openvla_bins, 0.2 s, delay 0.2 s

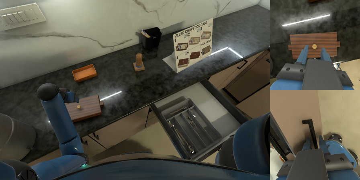R 606 379 815, -28 -4 96, 35 93 14, 28. L -364 62 729, -4 23 97, 100 -5 5, 45. Base. Head -6 57. Camera 1607, 0 -54 -84

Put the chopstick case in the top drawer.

130 112 95 128 131 128 76 114 134 130 126 108 90 148 128 128 128 128 128
